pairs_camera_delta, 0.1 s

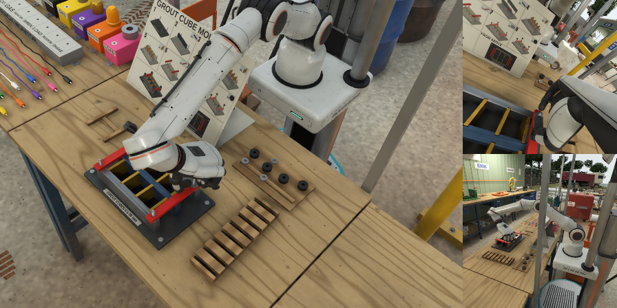R -96 77 1146, -10 62 78, 80 -42 43, 7, tips 24 46 155, 26 85 157, 9 63 92, -14 59 82, -30 58 75. Base. Camera 1011, 7 -64 -77

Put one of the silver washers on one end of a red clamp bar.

position x=+15 y=-24 z=-11 rotation rx=-0.1 ry=-3.2 rz=-3.9 grip=+8 thumb thumb_x=+0 thumb_y=-7 thumb_z=+0 index index_x=-1 index_y=+8 index_z=+0 middle middle_x=+0 middle_y=-1 middle_z=+5 ring ring_x=+0 ring_y=-2 ring_z=+4 little little_x=+0 little_y=-2 little_z=+3 | base forward=+0 left=+0 turn_left=+0.0
